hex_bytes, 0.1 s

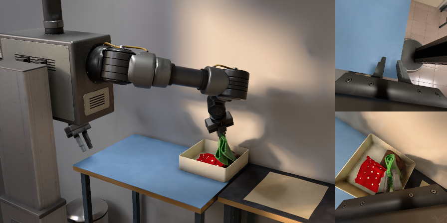R 230 686 1687, 19 86 48, 94 -29 15, 9. L -373 755 1731, 42 87 -27, -56 1 -83, 30. Base. Camera 1640, 0 32 95, 100 1 0

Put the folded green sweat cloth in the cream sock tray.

7D97708547FB7EB7BBF0C800800800800800800BA1800800800
